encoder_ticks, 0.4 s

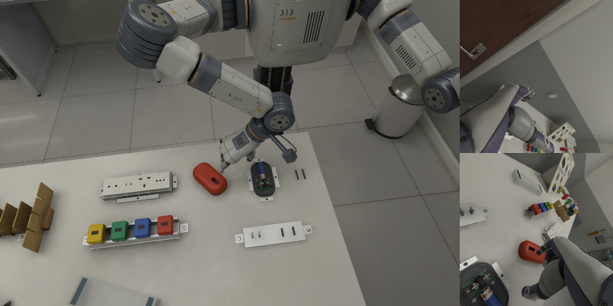R joints 117 30 -131 119 90 -93 148, 435 -230 74, -19 -6 -98, 32 -95 0, 50, tips 15 2 124, 15 90 126, 6 43 74, -10 40 66, -22 39 60. L joints 65 22 -2 99 67 -87 100, 606 151 481, 15 -99 2, -91 -13 39, 96, tips 15 12 123, 21 -106 124, 4 -106 125, -13 -107 122, -28 -104 102. Torso joints 849. Camera 848 -258 768, -55 2 -84, 11 99 -5
3378,2386,554,3397,3068,986,3730,50,15,2,124,15,90,126,6,43,74,-10,40,66,-22,39,60,2793,2294,2025,3174,2805,1055,3191,96,15,12,123,21,-106,124,4,-106,125,-13,-107,122,-28,-104,102,849

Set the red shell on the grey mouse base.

3340,2591,567,3490,2814,968,3499,42,15,6,124,15,88,126,7,44,74,-10,40,65,-21,39,59,2794,2294,2025,3173,2805,1054,3191,96,15,12,123,21,-106,124,4,-106,125,-13,-107,122,-28,-104,102,848
